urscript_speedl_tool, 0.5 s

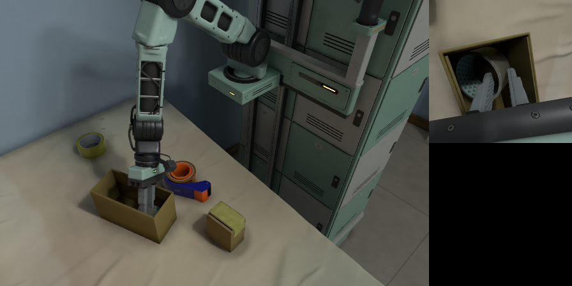R -195 749 558, -6 83 -55, -37 -53 -77, 23. Camera 844, -1 67 74, 100 1 0

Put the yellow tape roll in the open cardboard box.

speedl(in_tool([-0.040, 0.010, -0.165, 0.06, -0.03, 0.09]), a=5)
rq_move(172)
